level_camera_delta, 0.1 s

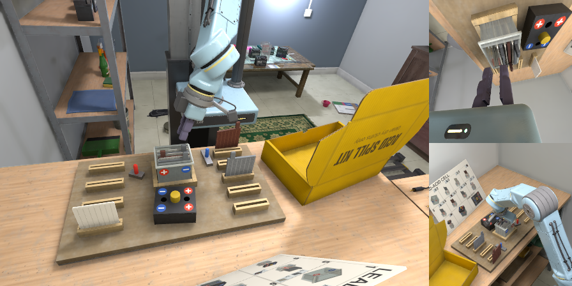R -44 359 465, -31 93 -18, 29 -9 -95, 15. Camera 513, 5 63 77, 100 -8 0

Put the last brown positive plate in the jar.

R532493520486492478502
